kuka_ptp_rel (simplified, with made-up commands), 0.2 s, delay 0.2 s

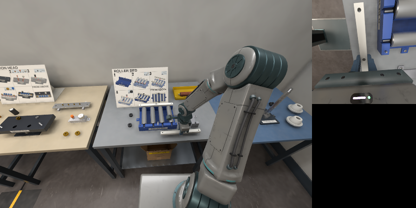R joints 27 31 29 132 -37 24 -62, 428 -12 43, 1 0 -100, 100 7 1, 19. Torso joints 533. Base. Camera 5 149 726, 70 0 -71, -1 -100 0

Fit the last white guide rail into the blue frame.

PTP_REL {A1 -1.02, A2 -2.90, A3 3.29, A4 -1.03, A5 3.91, A6 3.55, A7 0.46}
GRIP(0.0)
